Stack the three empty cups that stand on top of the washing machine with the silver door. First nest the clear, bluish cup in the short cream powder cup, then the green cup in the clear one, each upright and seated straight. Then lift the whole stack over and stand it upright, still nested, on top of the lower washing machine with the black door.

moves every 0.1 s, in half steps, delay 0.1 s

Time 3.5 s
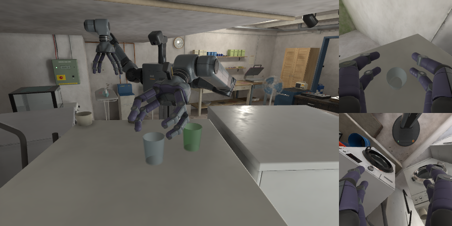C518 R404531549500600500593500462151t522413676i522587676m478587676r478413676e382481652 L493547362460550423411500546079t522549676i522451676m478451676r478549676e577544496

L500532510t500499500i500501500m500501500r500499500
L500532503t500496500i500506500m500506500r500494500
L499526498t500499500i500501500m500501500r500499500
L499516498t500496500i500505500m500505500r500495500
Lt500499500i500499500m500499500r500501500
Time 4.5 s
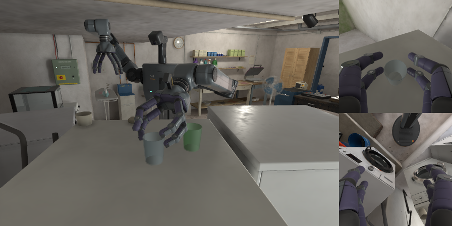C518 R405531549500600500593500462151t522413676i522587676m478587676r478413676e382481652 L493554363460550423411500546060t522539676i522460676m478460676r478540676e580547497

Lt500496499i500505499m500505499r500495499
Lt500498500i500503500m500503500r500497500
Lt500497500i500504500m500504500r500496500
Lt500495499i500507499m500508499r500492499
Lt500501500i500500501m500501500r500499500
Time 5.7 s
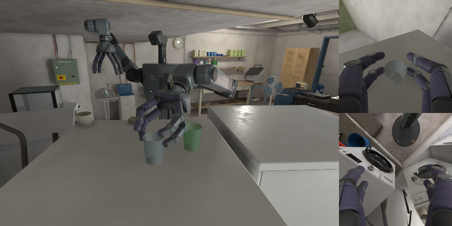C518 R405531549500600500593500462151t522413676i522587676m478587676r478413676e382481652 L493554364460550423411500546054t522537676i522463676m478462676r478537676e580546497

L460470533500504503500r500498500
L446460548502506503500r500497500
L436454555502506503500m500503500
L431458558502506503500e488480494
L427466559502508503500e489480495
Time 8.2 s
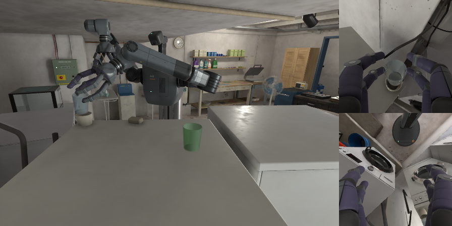C518 R405531549500600500593500462151t522413676i522587676m478587676r478413676e382481652 L413540430436549441427483566054t522537676i522463676m478463676r478537676e555538490

hold
L502504506
L504508512
L504506509
L502504503
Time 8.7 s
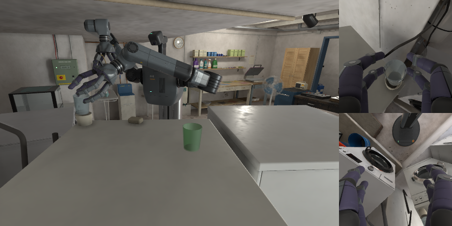C518 R405531549500600500593500462151t522413676i522587676m478587676r478413676e382481652 L414541432436549441427483566054t522537676i522463676m478463676r478537676e556539490

L503506500m500505499
L503508498
L504506495r500495499
L505504497
L503504500498500497500
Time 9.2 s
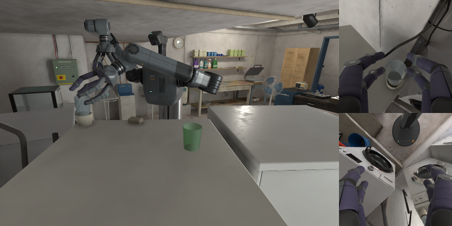C518 R405531549500600500593500462151t522413676i522587676m478587676r478413676e382481652 L415543431436549441427483566054t522537676i522463676m478463676r478537676e557539490

L498504504494500495500
L493504507491500491500
L491504509490500490500r500495498
L488506511489500488500
L488508511489500488500
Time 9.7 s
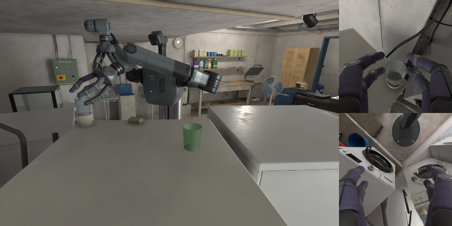C518 R405531549500600500593500462151t522413676i522587676m478587676r478413676e382481652 L414544432439550438426493567054t522537676i522463676m478463676r478536676e556538490

L491512509494500492500m500506499r500496499
L496514505497500495500
L498512501
L500508500
hold
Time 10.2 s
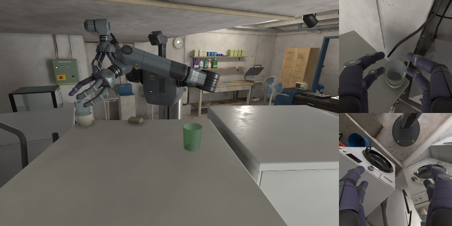C518 R405531549500600500593500462151t522413676i522587676m478587676r478413676e382481652 L412548434442550436426501567054t522537676i522463676m478463676r478537675e553537490

L500502500r500495500
hold
hold
Lt500505500i500496500m500501499r500501500
Lt500507500i500493500m500497500r500504500
Lm500495500r500506500
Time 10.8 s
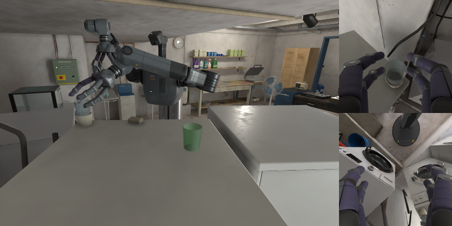C518 R405531549500600500593500462151t522413676i522587676m478587676r478413676e382481652 L412548434442550436426500567058t522539676i522462676m478463676r478538676e553537490

L500500500m500494500r500506500
Lm500495500
Lt500501500i500499500
L503496500t500504500i500496500m500495500r500504500
L506484498t500506500i500494500m500493500r500506500
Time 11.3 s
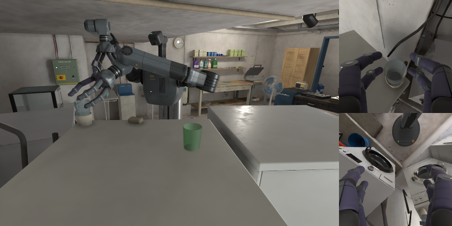C518 R405531549500600500593500462151t522413676i522587676m478587676r478413676e382481652 L412548434442550436426500567068t522544676i522457676m478457676r478544676e553538490

L511468495500498500500
L525448487
L545440481500496500500
L569460469500494500500
L586486462500494500500
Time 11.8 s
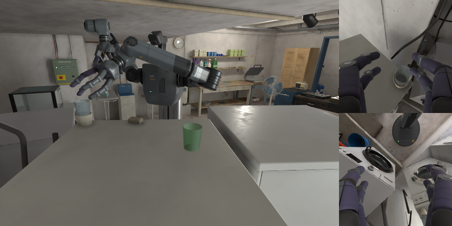C518 R404531549500600500593500462151t522413676i522587676m478587676r478413676e382481652 L419537430443550434424501565079t522549676i522451676m478450676r478549676e556534490

L594500456500492500500
L594504453500492500500
L593504454500492500500
L592504457502492499500
L590502458502492499500
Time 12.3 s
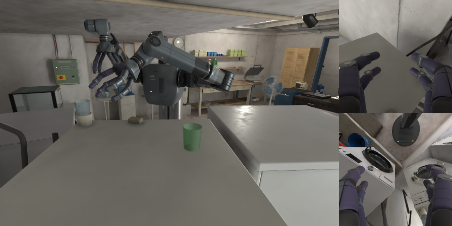C518 R405531549500600500593500462151t522413676i522587676m478587676r478413676e382481652 L448537416449550430419500559079t522549676i522451676m478450676r478549676e577538496

L590502458500492500500e553500526
L592502457500492500500e551502528
L594502456500492500500
L594504456500492500500
L594504456500492500500
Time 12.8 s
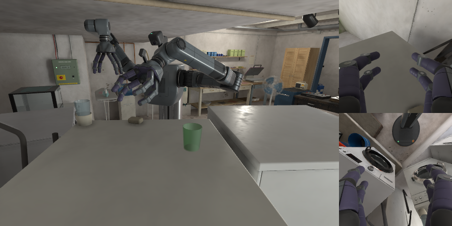C518 R405531549500600500593500462151t522413676i522587676m478587676r478413676e382481652 L471537405453550427416500554079t522549676i522451676m478450676r478549676e588539502

L591502455500492500500
L589500457500492500500
L590502458500492500500
L592504457500492500500
L594506456500492500500
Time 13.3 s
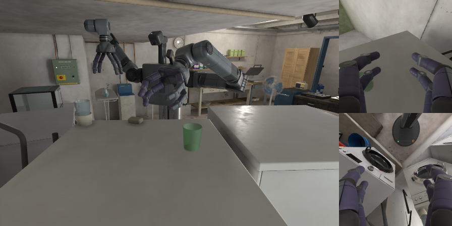C518 R405531549500600500593500462151t522413676i522587676m478587676r478413676e382481652 L500538391460550423412500547079t522549676i522451676m478450676r478549676e599542510

L590512458500492500500
L583524461500492500500e521504519
L573534465500492500500e519500521
L553534475e515504514
L531524485
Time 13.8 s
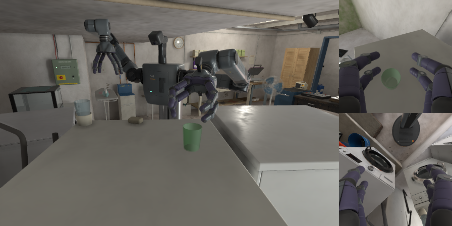C518 R405531549500600500593500462151t522413676i522587676m478587676r478413676e382481652 L521545381464550421409500541079t522549676i522451676m478450676r478549676e605543514

L513512494500498500500
hold
hold
hold
hold
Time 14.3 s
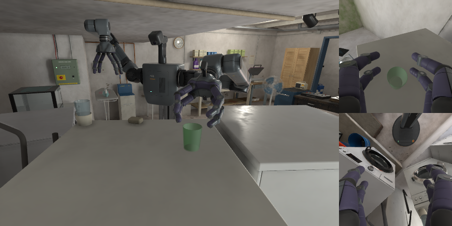C518 R405531549500600500593500462151t522413676i522587676m478587676r478413676e382481652 L522547380465550421409500540079t522549676i522451676m478450676r478549676e605544515

L499512508t500495500i500505500m500505500r500495500
L495524518
L498532514499500498500
L499532506t500497500i500505500m500505500r500495500
L498522501t500500501i500501500m500501500r500499500
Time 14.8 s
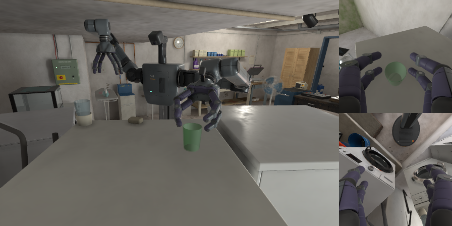C518 R405531549500600500593500462151t522413676i522587676m478587676r478413676e382481652 L522552383465550421408500540070t522545676i522455676m478455676r478545676e607545517

Lt500499500
hold
Lt500496500i500505500m500504500r500496500
Lt500495500r500495500
Lt500495500i500505500m500505500
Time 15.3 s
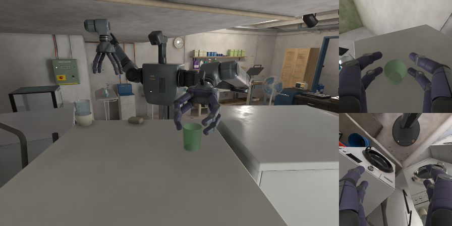C518 R405531549500600500593500462151t522413676i522587676m478587676r478413676e382481652 L522554382465550421409500540065t522542676i522458676m478457676r478542676e607545517

Lt500496500i500504500m500505500r500495500
Li500504500m500503500
Lt500494499i500509498m500508499r500492499
Lt500492498i500513497m500512498r500487497
Lt500501500i500499500m500502500r500499500
Lt500503501r500499500
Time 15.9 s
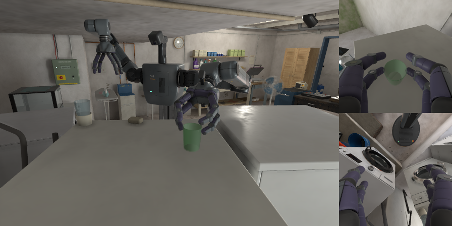C518 R405531549500600500593500462151t522413676i522587676m478587676r478413676e382481652 L522554382465550421409500540041t522532675i522471674m478462676r478537676e607545517

Lm500502500
hold
L498498501m500503500
L487490506i500499500r500497500
L470480514501502502500
